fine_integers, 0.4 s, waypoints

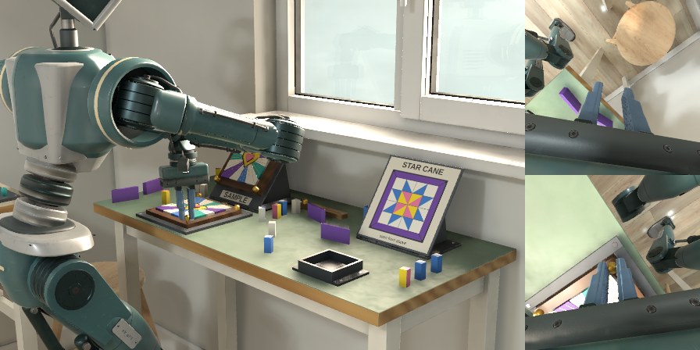R 260 -83 40, -4 -10 -99, -92 39 0, 13. L 290 398 155, 0 -1 -100, 80 60 -1, 28. Base. Camera -763 -1481 572, 65 72 -25, 74 -68 -2
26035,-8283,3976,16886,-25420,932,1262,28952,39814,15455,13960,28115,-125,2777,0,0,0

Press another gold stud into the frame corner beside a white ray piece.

26036,-8292,3326,16889,-25428,933,0,28965,39824,15443,13962,28115,-122,2777,-17,-4,0
